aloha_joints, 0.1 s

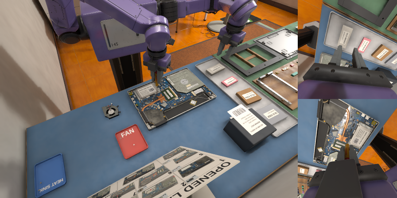R joints 149 -7 50 96 -2 -71 124, 401 65 931, 0 0 -100, -73 -69 0, 16. L joints 107 101 90 124 -34 -133 6, 350 429 922, 0 0 -100, 93 37 0, 34. Torso joints 632. Base. Camera 846 -97 1390, -60 16 -78, 31 95 -4
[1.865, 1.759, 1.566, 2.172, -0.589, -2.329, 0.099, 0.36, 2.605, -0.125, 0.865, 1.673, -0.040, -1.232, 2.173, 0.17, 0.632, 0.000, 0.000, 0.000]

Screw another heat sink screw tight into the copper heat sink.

[1.865, 1.758, 1.564, 2.171, -0.592, -2.326, 0.097, 0.36, 2.685, -0.208, 0.786, 1.670, 0.110, -1.192, 2.535, 0.00, 0.632, 0.000, 0.000, 0.000]
